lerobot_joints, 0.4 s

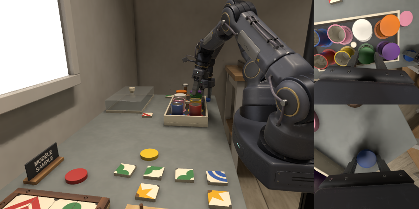R joints 48 23 -13 103 -8 37 -15, 261 -555 14, 0 0 -100, -63 -78 0, 59. L joints -66 73 3 54 -23 66 64, 325 -341 110, 21 -5 -98, -23 -97 0, 46. Torso joints 457. Base. Camera 320 740 366, 18 -94 -29, -98 -18 -3
{"right_j1.pos": 48.1, "right_j2.pos": 22.9, "right_j3.pos": -13.1, "right_j4.pos": 103.2, "right_j5.pos": -8.1, "right_j6.pos": 37.1, "right_j7.pos": -15.0, "right_grip.pos": 53, "left_j1.pos": -66.4, "left_j2.pos": 72.9, "left_j3.pos": 3.2, "left_j4.pos": 53.9, "left_j5.pos": -23.0, "left_j6.pos": 66.0, "left_j7.pos": 64.1, "left_grip.pos": 42, "t1.pos": 457.2, "forward.pos": 0.0, "left.pos": 0.0, "turn_left.pos": 0.0}

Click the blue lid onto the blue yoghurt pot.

{"right_j1.pos": 47.9, "right_j2.pos": 22.6, "right_j3.pos": -13.1, "right_j4.pos": 103.0, "right_j5.pos": -8.2, "right_j6.pos": 37.8, "right_j7.pos": -14.9, "right_grip.pos": 50, "left_j1.pos": -66.3, "left_j2.pos": 74.7, "left_j3.pos": 2.8, "left_j4.pos": 54.7, "left_j5.pos": -23.2, "left_j6.pos": 63.5, "left_j7.pos": 64.7, "left_grip.pos": 42, "t1.pos": 457.0, "forward.pos": -0.2, "left.pos": -0.1, "turn_left.pos": 0.0}
